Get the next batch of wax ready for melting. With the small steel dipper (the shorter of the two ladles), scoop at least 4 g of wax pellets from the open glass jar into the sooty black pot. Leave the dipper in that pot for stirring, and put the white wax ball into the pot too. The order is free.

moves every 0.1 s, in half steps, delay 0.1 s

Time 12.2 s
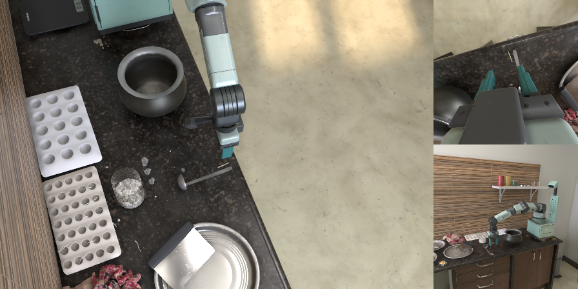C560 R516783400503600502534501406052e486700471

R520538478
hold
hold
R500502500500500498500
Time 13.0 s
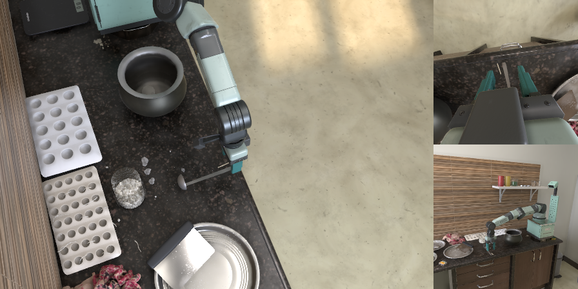C560 R519787398505600501538499407052e482708468

R526526513502498490500
R536538519502498486500
R536542517502498486500
R530540515500500488500
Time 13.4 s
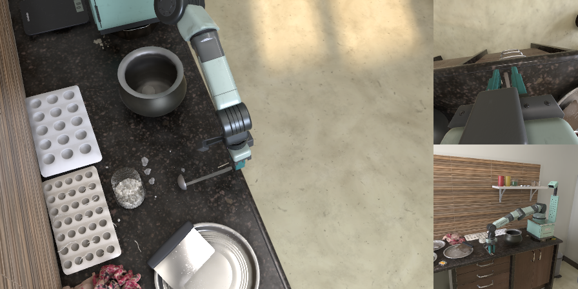C560 R525794401514599503539497408020e482712469

R516534506
R502526500498500500500
R490518496498500504500
R482508492496500508500
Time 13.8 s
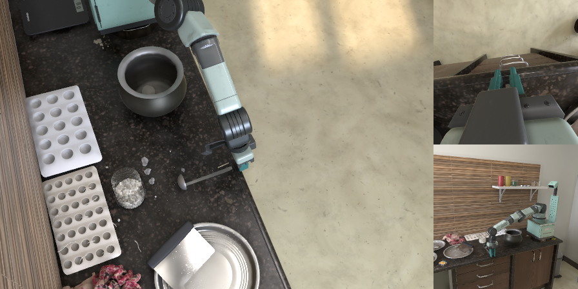C560 R526800401514599502538496408020e482716469

R476506489496500510500
R474502489494500512500
R472502487494500514500
R476500489494500512500
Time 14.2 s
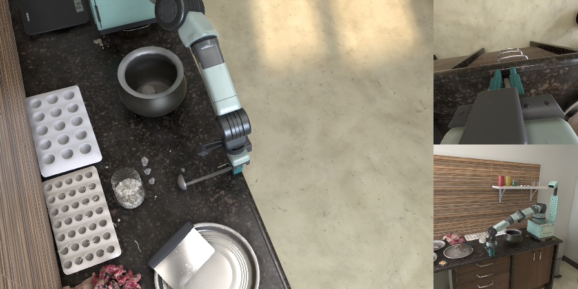C560 R520801399505600497539496408020e483716469

R480504494496502510500
R490500496
R496502498500500504500
hold
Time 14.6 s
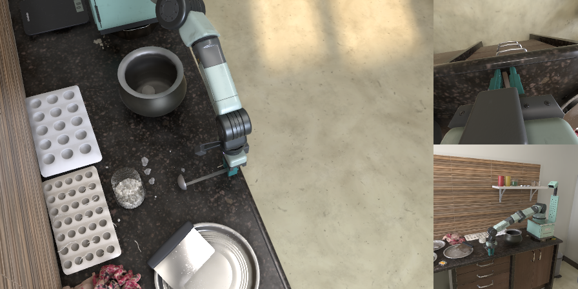C560 R519801398501600496539496408020e483717470

hold
R500500502500500500480
hold
hold
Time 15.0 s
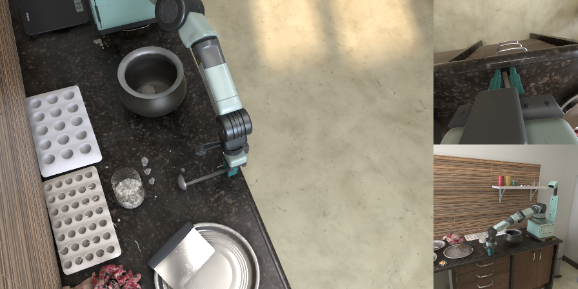C560 R519801398501600496539496408011e483717470

hold
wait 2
R500500500500500500497
R500498498
R498490498498500498500
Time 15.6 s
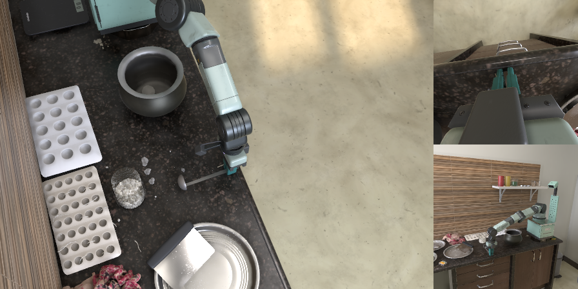C560 R519801398502600496539496408011e482717470

R496480500498500498509
R496468502496500498500e530452519
R492464502496500500509e528448521
R492458500494500500509
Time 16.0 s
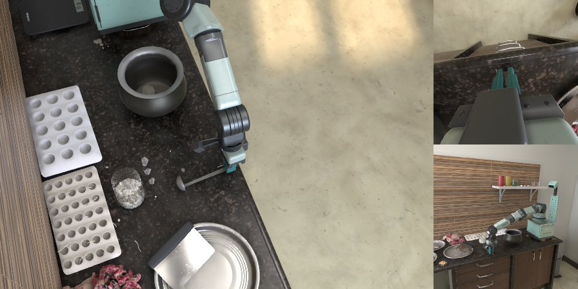C560 R518795398503600494539493408011e487707473

R490458500496500500509
R486454500
R480452496
R476448493502500500500
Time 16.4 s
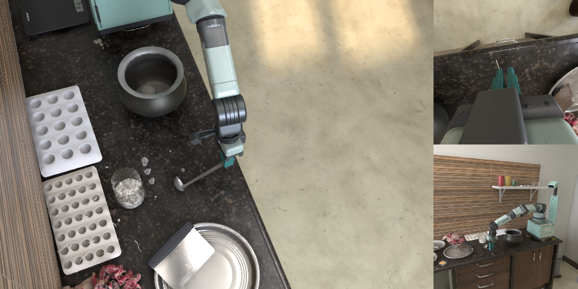C560 R514785398503600492539491408011e489697475

R472448493504500498500
R468450491504498492500
R464452489506498486500
R460456487511498476500e455460475
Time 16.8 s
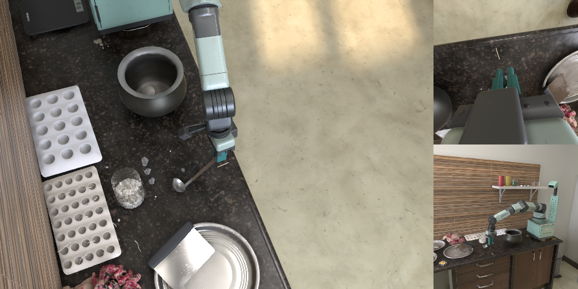C560 R507774396511599496539492408011e484687473

R458460485515498468500
R456466485517498462500
R452466483519496456500
R452470483519496452500
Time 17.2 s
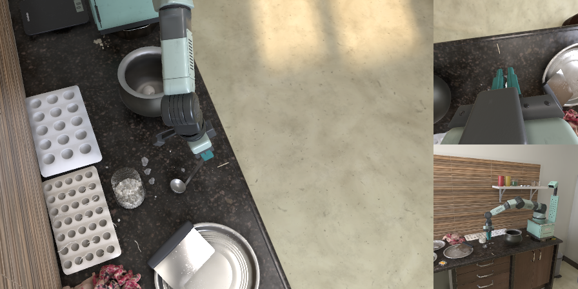C560 R498767392538592509539492408011e469682464

R450474481519496450500
R454482483517496456500
R452488481515496466500
R462496485
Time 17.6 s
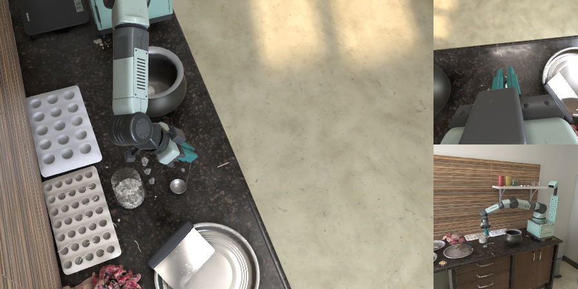C560 R489763389560577519539492408011e449690455

R474506487500502506500
R484514490491504528500
R492516492485504546500
R496518494481502556500e583468532
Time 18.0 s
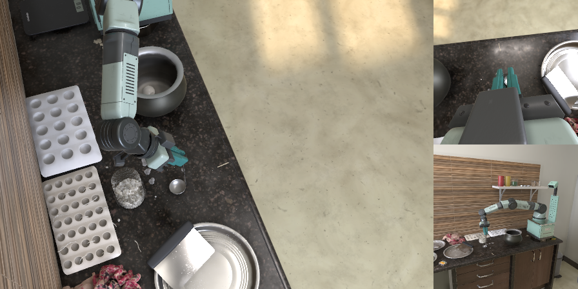C560 R485764387549586514538493408011e452689456

R496516494481502560500
R498516494481504558500
R498514494483504554500
R498516494485502548500
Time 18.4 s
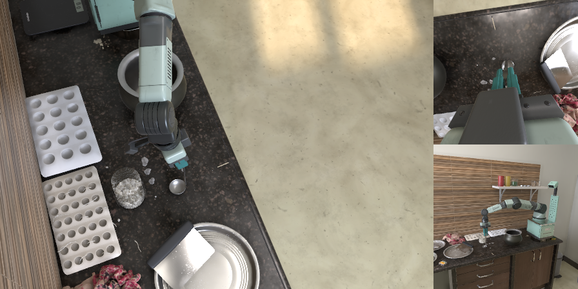C560 R484767385507600500539497408011e469686463

R500520496487500538500
R500520498491500524500
R500520500496500514500
hold
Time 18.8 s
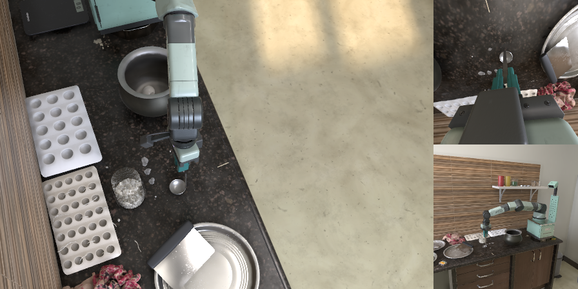C560 R485770385491599494539498408011e476691466

hold
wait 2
R500504500500500500490
hold
hold
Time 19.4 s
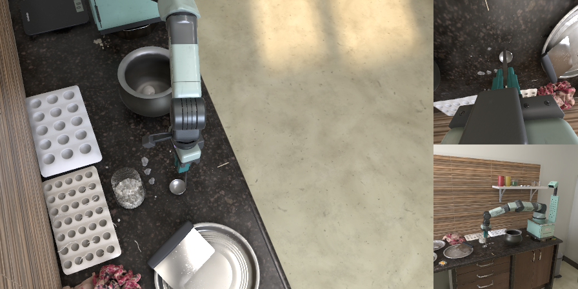C560 R485770385491599494539498408011e476691466

hold
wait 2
R496478500498520498500
R494450498496540498500
R492420496494558496500
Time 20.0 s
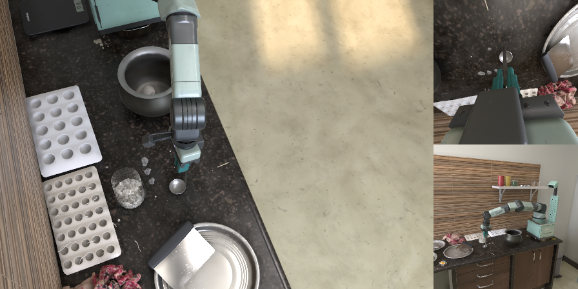C560 R484766384491599493526496403011e476688467

R490410496494570496500e498466506
R480404492492580496500e492468504
R474414491492582496500e486472500
R466420491492588494500e480474498
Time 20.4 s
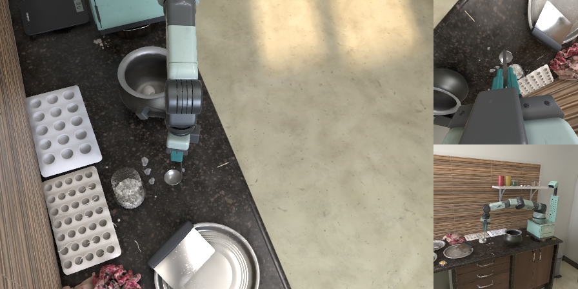C560 R480747383490599493472490405011e475681468

R462430491492590494500
R456446489492588496500
R452456489490590496500
R450466491490590496500
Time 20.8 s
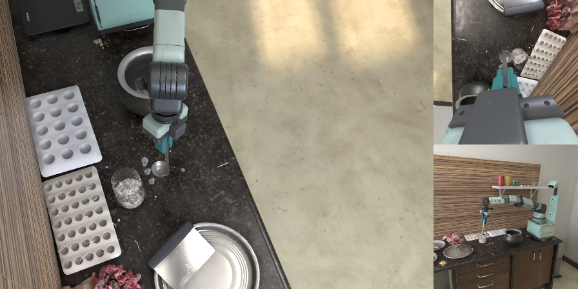C560 R473735381490599493424488436011e470678466

R448474491490588494500
R448484491490588494500
R450492491490588494500e488504494
R454498493490588496500
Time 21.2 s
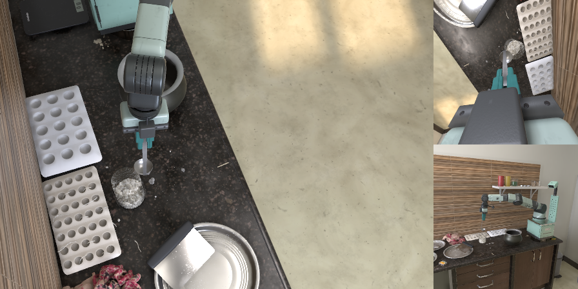C560 R461731379489599493401490502011e466676465

R456504493488590496500
R462510495488586494500
R466516497490586494500
R474518497490584494500
